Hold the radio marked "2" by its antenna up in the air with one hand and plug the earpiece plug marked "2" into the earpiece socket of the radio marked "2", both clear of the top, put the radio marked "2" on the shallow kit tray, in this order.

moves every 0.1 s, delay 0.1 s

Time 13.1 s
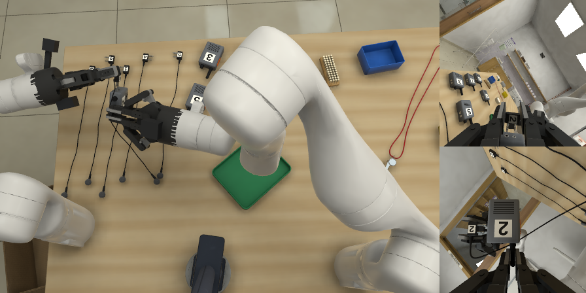C571 R445684332406519529488561422007e510592298 L443681355597491521503414449023e312644300

hold
hold
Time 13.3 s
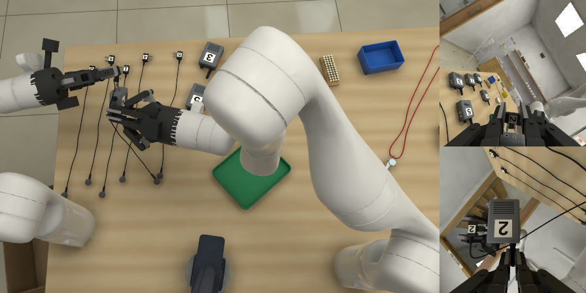C571 R445684332406519529488561422007e510592298 L443681355597491521503414449023e312644300

hold
hold
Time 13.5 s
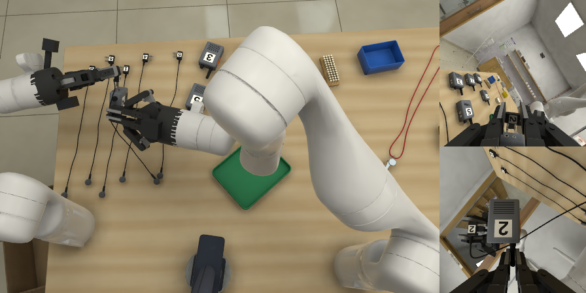C571 R445684332406519529488561422007e510592298 L443681355597491521503414449023e312644300

hold
L500501499
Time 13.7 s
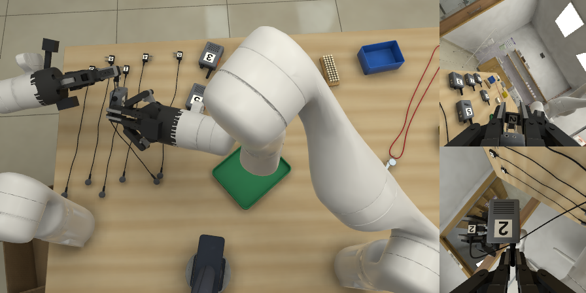C571 R445684332406519529488561422007e510592298 L443681355597491521503414449023e312644300

L500502498
L501502497
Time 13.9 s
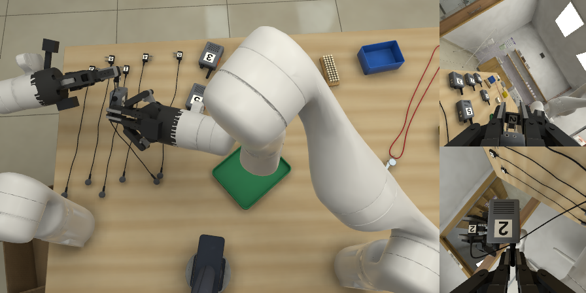C571 R445684332406519529488561422007e510592298 L443682354597491520503414449023e312645300

L501501497
L500501498
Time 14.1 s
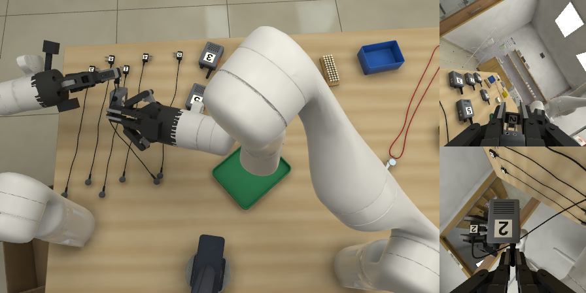C571 R445684332406519529488561422007e510592298 L443682354597491521503414448023e312645300

L499502498
R500499501501500500500 L500502498
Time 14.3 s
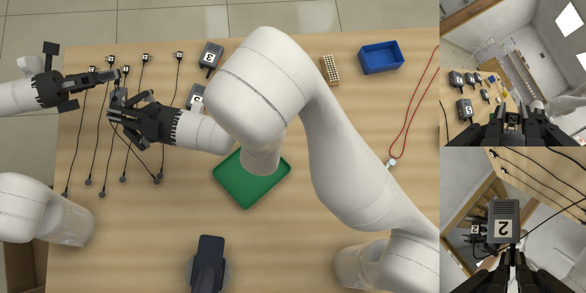C571 R445684332406519529488561422007e510592298 L443682353597491521503414448023e312646299

L500502497
R500498502502501500500 L500502497
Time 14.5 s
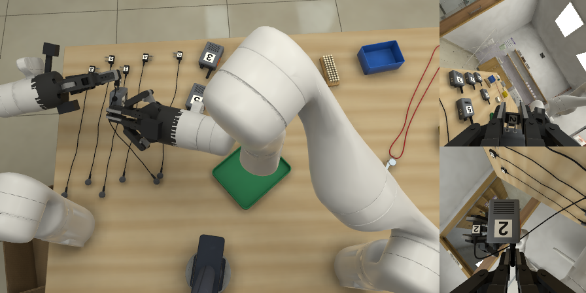C571 R445685332406519529488561422007e510592298 L443683353597491521503414448023e312646299

R500498503503501500500 L500502497
L500502497499501501500
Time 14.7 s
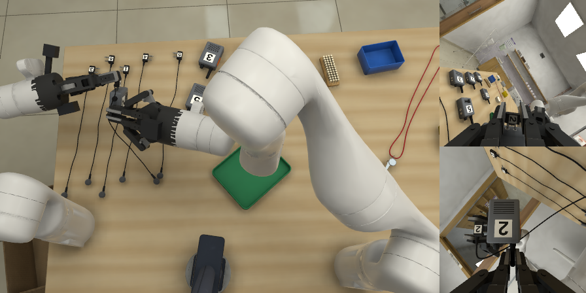C571 R445685332406519530488562422007e510592298 L443683352597490521503414448023e312646299

hold
hold
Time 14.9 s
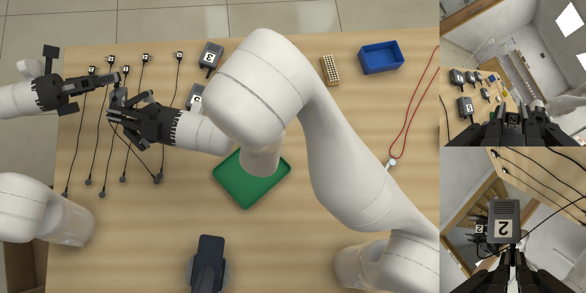C571 R445685332406519530488562423007e510592297 L443683352597491521503414449023e312646299

hold
hold
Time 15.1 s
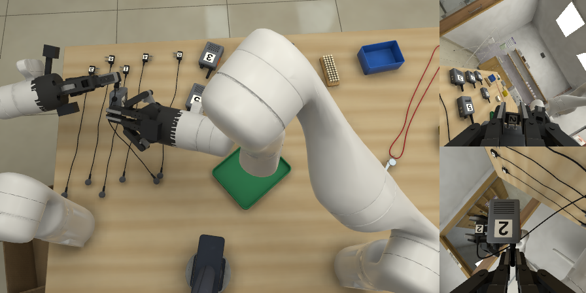C571 R445685332406519530488562423007e510592297 L443683352597491521503414449023e312646299

hold
R501496505502501501500 L501501498
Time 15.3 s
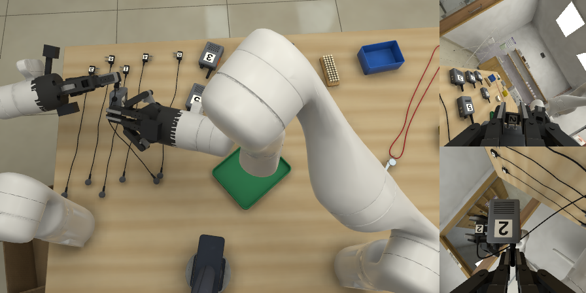C571 R445685332406519530488562423007e510592297 L443683352597491521503414449023e312646299

R502496507503502501500 L501502496
R502495509503502501500 L500502495500501500500
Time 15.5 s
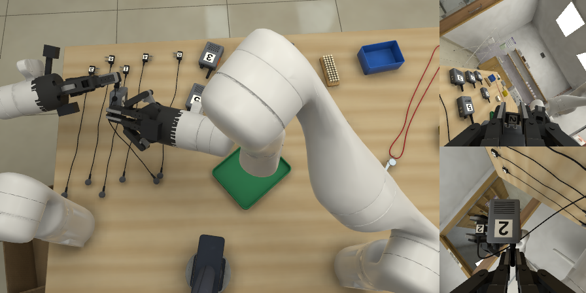C571 R445685332406518530488563423007e509593298 L443683352597491521503414449023e312646299

R502494511504503501500 L500503495
R503493514 L501503494500502501500
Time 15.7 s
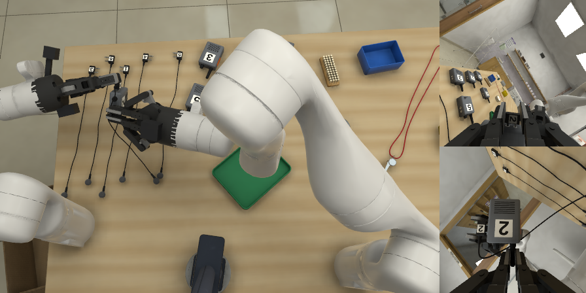C571 R445685332406518530487563423007e509593298 L443684352597491521502414449023e312646298

R504491516505503501500 L501503492
R504491517
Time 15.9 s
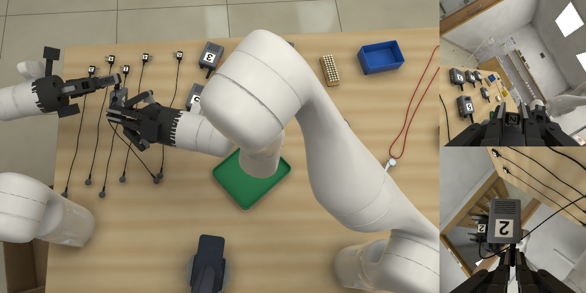C571 R445685332406518530488563423007e509593297 L443684351597491521503414449023e312647299

R504492517506504501500 L500502493
R504492516 L501503493
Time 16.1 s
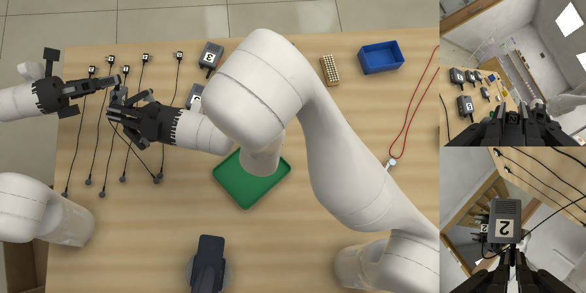C571 R445684333406518530488564424007e510593297 L443684351597491521503414449023e311647298

R505492517506505501500
R504492516505504501500
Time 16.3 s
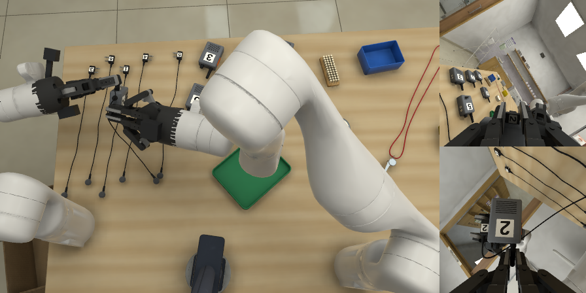C571 R445684333407518531487565425008e509593297 L443684351597491521503414449023e311647298

R504493514 L500502494
R503495511502503501500 L499502495
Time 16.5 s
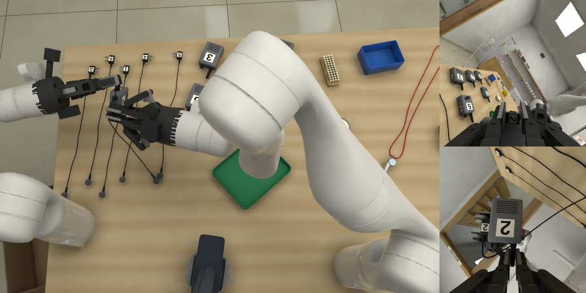C571 R445684332406518531488565425008e509593297 L443684351597491521503414449023e311647298

R502497507500502501500 L499502497500501501500
R501499504499501500500 L499501498
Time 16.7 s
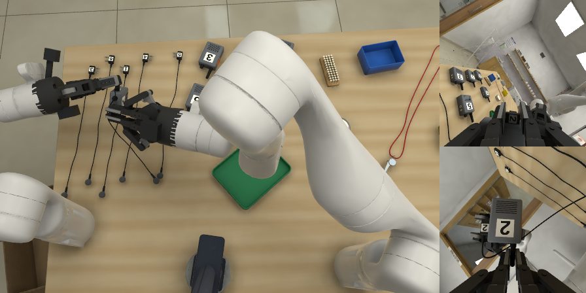C571 R445684332407518531487564424008e509593297 L443684351597491520503414449023e311647298

R501500501499500500500 L499501500500500500500
R500501499499499500500
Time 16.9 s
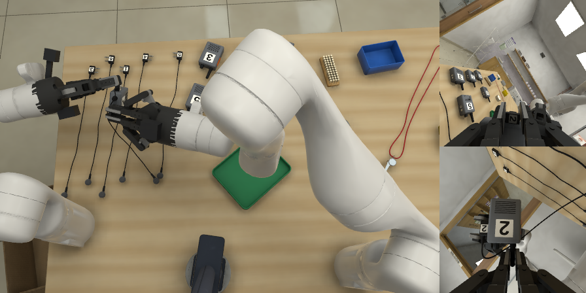C571 R444684332406518530487563423007e509593298 L443684351597491521503414449023e311647298

R500501498498499500500 L499500501
R500501497
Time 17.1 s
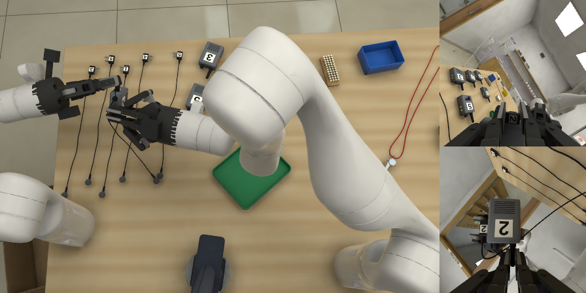C571 R444684332406518529488561422007e510592298 L443684351597491521503414449023e311647298

R500502497498500499500
hold
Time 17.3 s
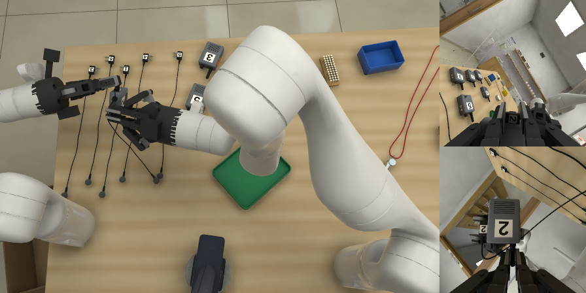C571 R445684332406519529488561422007e510592298 L443684351597491520503414449023e311647298

hold
R500502498500500500500 L499500501500500500505
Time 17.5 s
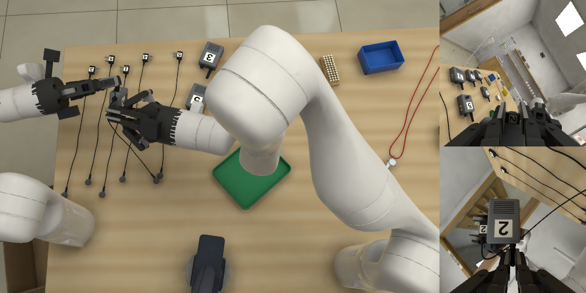C571 R444684332406519529488561421007e511592298 L443684351597491520503414449023e311647298

R501501499501500500500 L499500501500500500510
hold
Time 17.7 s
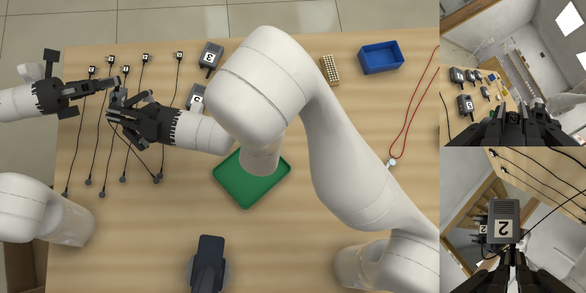C571 R444684332406519529488561422007e510592298 L443684350598491520502414449023e311647298

R501499501501500500500 L500500500500500500510
R500499501501500500500 L498499500
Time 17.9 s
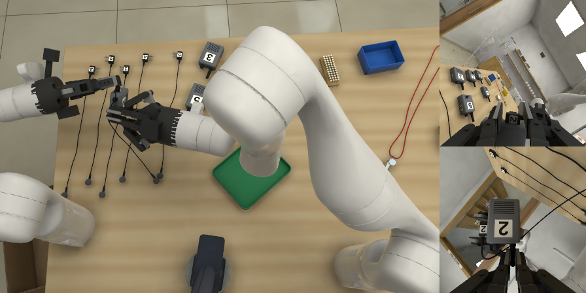C571 R445685332406519529488561422007e510592298 L443684351597491520503414449036e311647298

L494499500
L486497501e501485494
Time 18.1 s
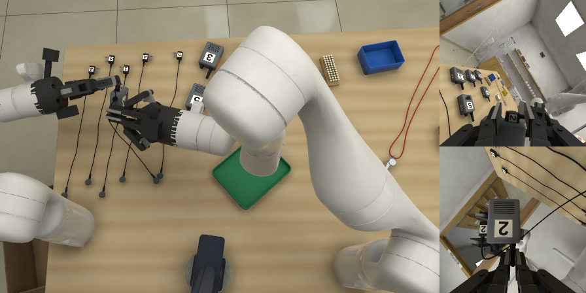C571 R445684332406519530488562422007e510592298 L442684351598491520503414449037e312646298

R502501499500500498500 L478495501
R509506497499501492500 L470490500
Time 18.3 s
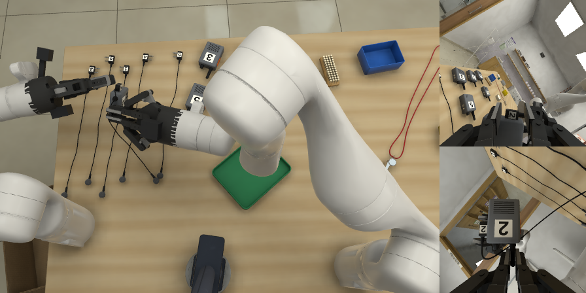C571 R445685332407520530488562422007e510592298 L437683351597491521503414449037e312641295

R516510495497501486500e518473477 L466486497
R519511494496501483500e520470469 L471487496
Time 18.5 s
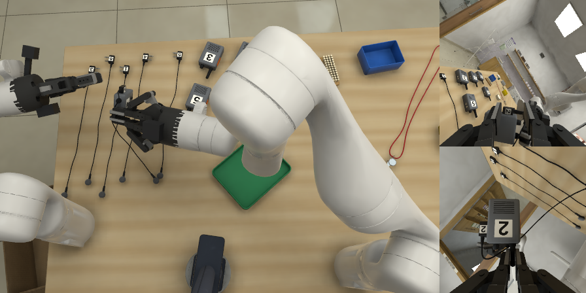C571 R447686331408526530492562422007e512590296 L431681351597491521503414449037e312638293

R520511495496501483500e519471465 L478489496
R520512494496501483500e518474464 L481490496
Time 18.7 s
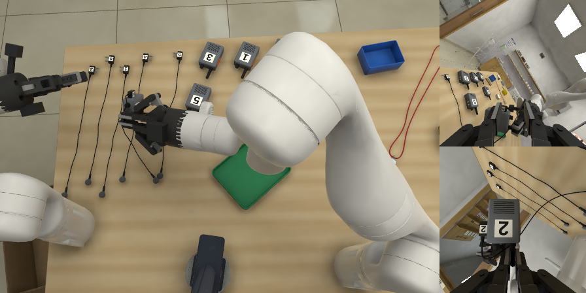C571 R452689330412538529499560420007e516583290 L425678349598491520503414449037e314631288

R520511494497502483500e519477466 L482491497
R520510494497502483500e520479470 L488493497
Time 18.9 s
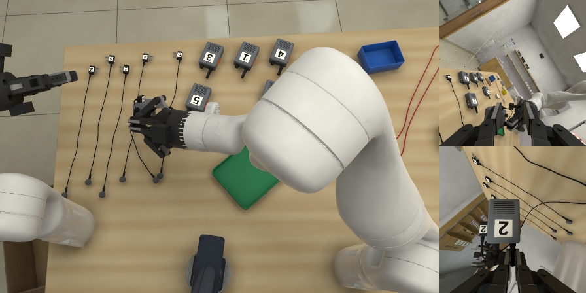C571 R456692329418550529506557418007e519578283 L421676349597491521503414449037e315628285

R519510495496501483500e519483474 L492495498
R519510495496501483500e518486479 L494496499
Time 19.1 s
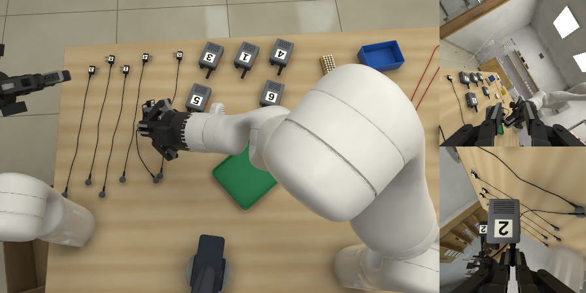C571 R460694327425560528512554417007e523574276 L418675348597491520503414449037e315626283

R518510495497501484500e518488485 L494497499
R514507496498501488500e514492492 L496498499
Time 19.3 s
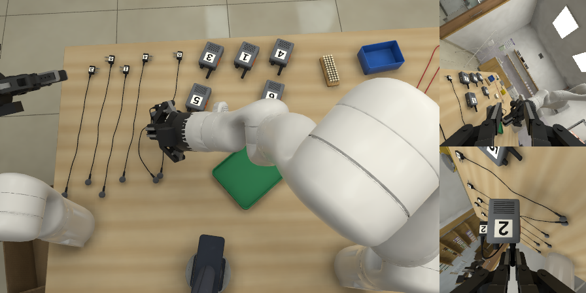C571 R465696326434570527518549415007e527571272 L417674348598491520503414449037e316625282

R508504498499500493500
R506503498499500495500
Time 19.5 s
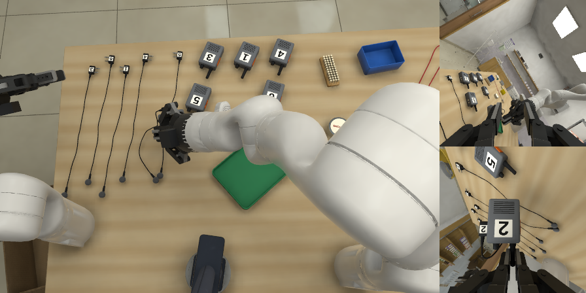C571 R467698326439575526521547414007e530569270 L416674348598491520503414449037e316624281

R505502499499500496500
R504502498499500496500
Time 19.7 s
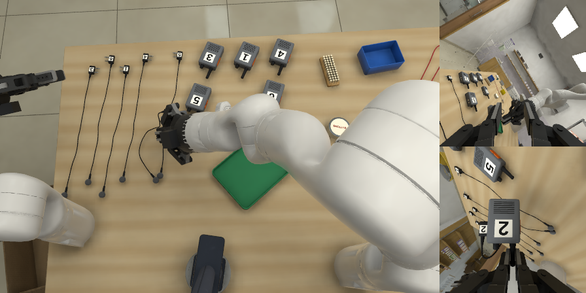C571 R469698325442577526523546414007e533568270 L416674348598491520503414449037e316624282

R505504497499500496500
R505503498499501496500
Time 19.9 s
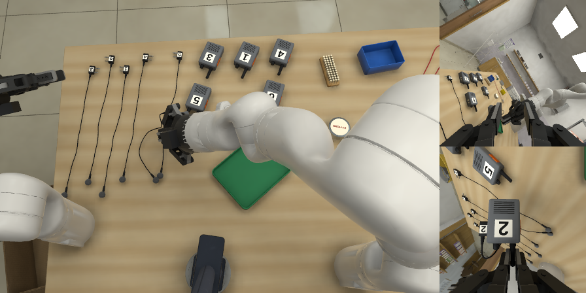C571 R469699325444579525524544414007e533568271 L416674348598491520503414449037e316624282

R505502499499500496500
R504502499500500496500
